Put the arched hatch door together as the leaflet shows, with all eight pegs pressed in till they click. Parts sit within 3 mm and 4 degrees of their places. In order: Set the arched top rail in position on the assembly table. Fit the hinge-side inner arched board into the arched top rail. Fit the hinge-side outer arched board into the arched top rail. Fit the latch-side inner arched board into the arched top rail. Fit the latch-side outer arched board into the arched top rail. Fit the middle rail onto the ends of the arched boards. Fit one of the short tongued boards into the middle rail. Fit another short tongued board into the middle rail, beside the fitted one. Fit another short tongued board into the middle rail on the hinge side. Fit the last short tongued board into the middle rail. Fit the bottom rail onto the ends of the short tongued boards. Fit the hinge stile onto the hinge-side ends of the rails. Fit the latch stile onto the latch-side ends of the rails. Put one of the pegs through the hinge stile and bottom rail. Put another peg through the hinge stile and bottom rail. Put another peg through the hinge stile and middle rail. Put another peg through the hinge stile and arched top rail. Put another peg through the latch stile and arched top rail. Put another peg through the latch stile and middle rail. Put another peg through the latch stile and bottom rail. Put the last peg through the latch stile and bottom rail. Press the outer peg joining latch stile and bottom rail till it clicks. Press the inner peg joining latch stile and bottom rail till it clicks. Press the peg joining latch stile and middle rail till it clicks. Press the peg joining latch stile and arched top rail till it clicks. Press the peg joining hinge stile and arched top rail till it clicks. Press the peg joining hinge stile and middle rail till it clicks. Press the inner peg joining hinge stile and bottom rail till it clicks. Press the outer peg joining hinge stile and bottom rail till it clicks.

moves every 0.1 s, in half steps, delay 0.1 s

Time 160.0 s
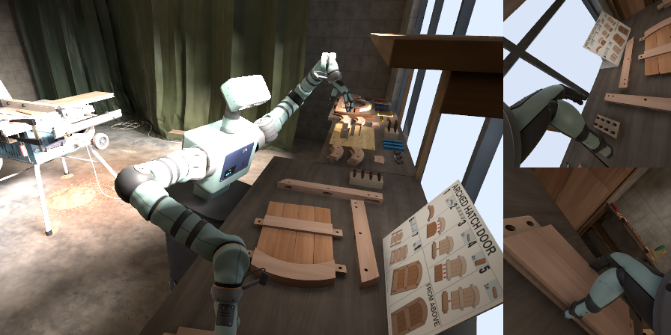C526 R491656343500600499487499401077t512496604i517587605m503583606e432586401 L597576557500600500439500579081t513510603i518411604m503410605e559581624

hold
R497488501
R497470501
R500444504
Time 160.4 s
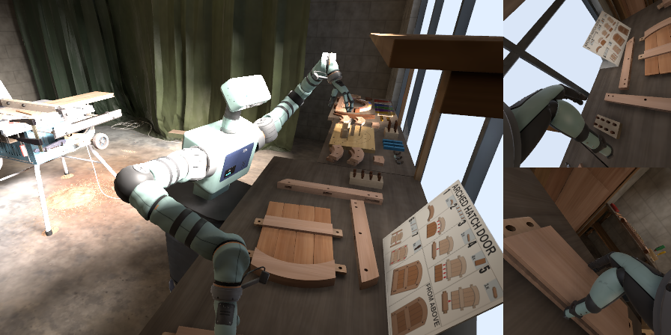C526 R491655343500600499487499401076t513497604i517586605m503583606e431586401 L597576557500600500439500579081t513510603i518411604m503410605e559581624

R503428512502494501500i500482503
R513428541500478500500
R525442572500462500500
R536462598500450500500
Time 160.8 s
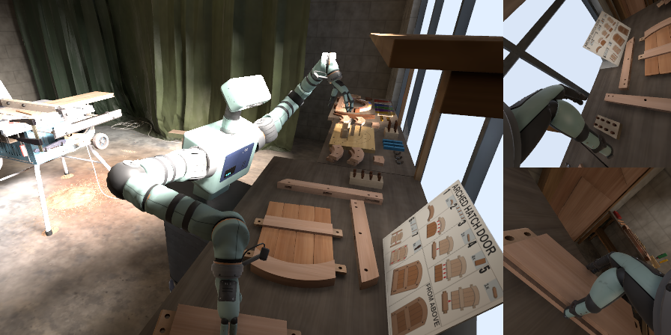C526 R493642349500600500498500400075t513497604i517584606m503584606e427584403 L597576557500600500439500579081t513510603i518411604m503410605e559581624

R541478612502440501500
R543486617503436499500
R545492618503438499500
R545494618501438498500
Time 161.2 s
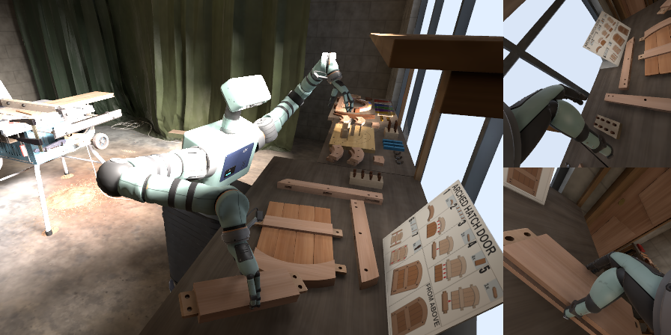C526 R503638373500600500541500409075t513497604i517584606m503584606e419584406 L597576557500600500439500579081t513510603i518411604m503410605e559581624

R544496619501436498500t501539497i500483502m501485499
R544496619503436499500
R544496619503436499500
R544494619503436499500e537484490
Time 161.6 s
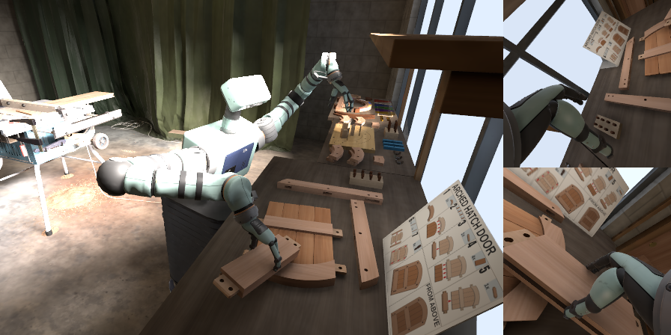C526 R513638399500600500579500438075t512497604i518584606m504584606e419584406 L597576557500600500439500579081t513510603i518411604m503410605e559581624

R542494619503436499500e546478490
R542494619503436499500
R544496619503436499500
R544496619503436499500
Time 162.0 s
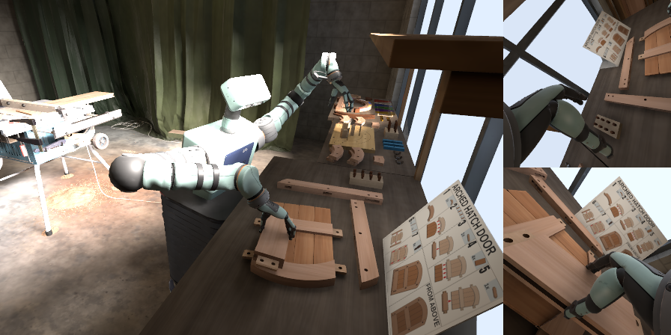C526 R522637424500600501598500482075t512497604i518584606m504584606e428580404 L597576557500600500439500579081t513510603i518411604m503410605e559581624

R544496619503438499500
R544494619501436498500
R542494619501436498500i499484502
R542496619503438499500e614490513
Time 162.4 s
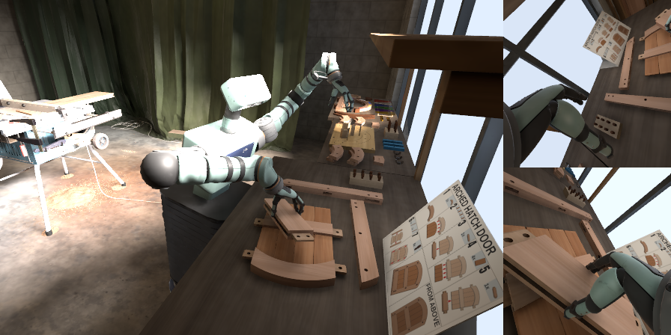C526 R533637449500600501596500529075t512497604i518584606m504584606e448576402 L597576557500600500439500579081t513510603i518411604m503410605e559581624

R544496619503436499500e621496522
R544494619501436498500
R541496621501438498500
R541498621503438499500
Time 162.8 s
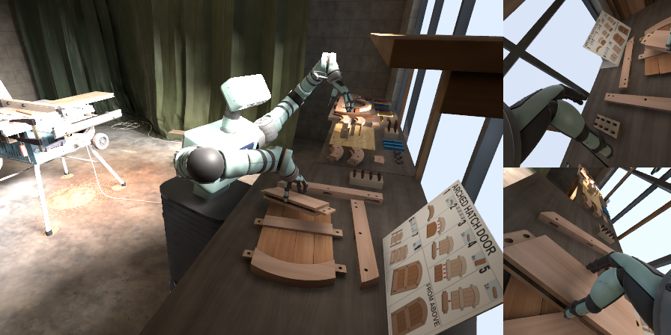C526 R543637475499600500571500570075t512497604i518584606m504584606e473575406 L597576557500600500439500579081t513510603i518411604m503410605e559581625

R542502619503438499500
R539510611503440497500
R534518598503448497500
R521516566503466499500
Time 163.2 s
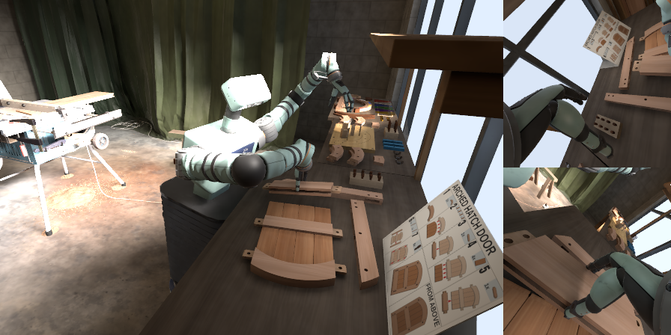C526 R552639499499600501533500594075t512497604i518584606m504584606e499584418 L597576558500600500439500579081t513510603i518411604m503410605e559581625

R509510534501482498500e531522529
R501504513e512508512
Re505504504
Rt503539497i499485502
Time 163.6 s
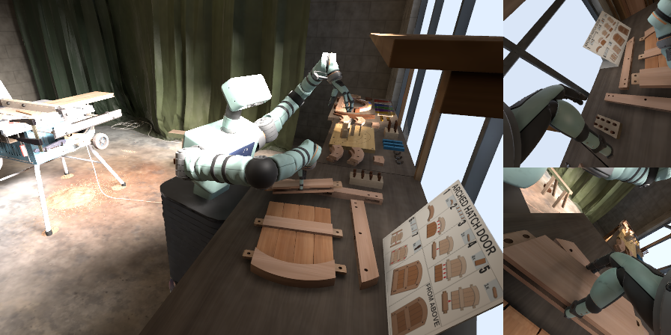C526 R554642506500600501521499598075t512497604i518584606m504584606e508589425 L597576557500600500439500579081t513510603i518411604m503410605e559581624

R497494501
hold
hold
hold
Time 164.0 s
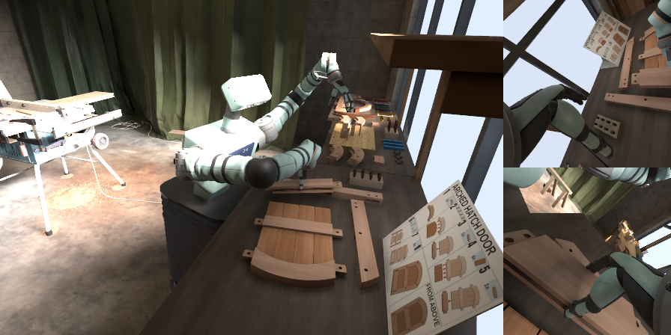C526 R555641507500600501521499598075t513497604i517584606m503584606e508589425 L597576558500600500439500579081t513510603i518411604m503410605e559581624

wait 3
R496494498
hold
R496496498
hold
Ri500486503
R496502498
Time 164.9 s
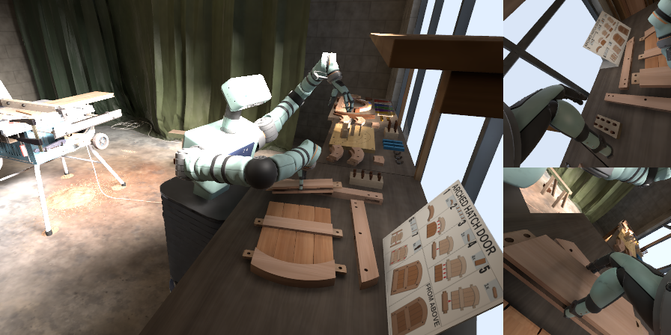C526 R554641506500600501521499598075t513497604i517584606m503584606e508589425 L597576557500600500439500579081t513510603i518411604m503410605e559581624

R493514495
R493530495
R494548498498500499500
R496550500
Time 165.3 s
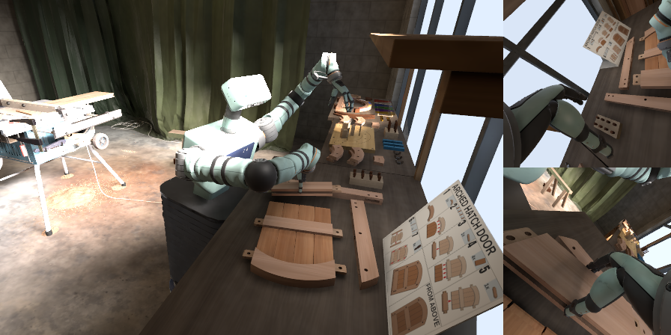C526 R554646505500600501521499598075t513498605i518585605m503585605e508592424 L597576558500600500439500579081t513510603i518411604m503410605e559581624

R497536501
R496522500
R496508500
R496508500t500519501i500492502m500491501
